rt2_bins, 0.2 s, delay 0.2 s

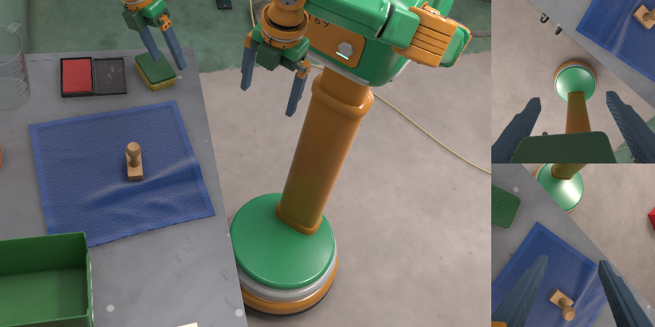R 289 -259 1063, -11 37 -92, 9 93 36, 62. L 330 -13 1168, 0 0 -100, 0 -100 0, 80. Camera 959 266 1910, -53 -25 -81, -56 82 11

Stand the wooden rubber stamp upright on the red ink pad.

0 159 140 119 114 125 93 57 128 129 128 128 128 128 0
